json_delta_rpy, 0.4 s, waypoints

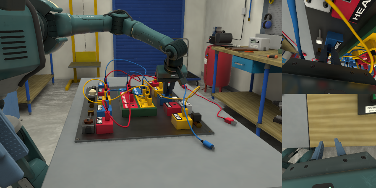R 330 -401 202, 38 18 -91, 42 -91 0, 36. L 473 406 62, -13 51 -85, -97 -26 -1, 13. Base. Camera 486 -611 336, -12 95 -27, 99 12 0

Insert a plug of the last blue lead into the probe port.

{"right": {"position": {"x": -0.6, "y": -0.2, "z": 1.0}, "rotation": {"roll": 0.0, "pitch": 0.2, "yaw": 0.0}}, "left": {"position": {"x": 0.0, "y": 0.1, "z": 2.0}, "rotation": {"roll": 0.4, "pitch": 0.0, "yaw": -0.1}, "grip": 0.21}}
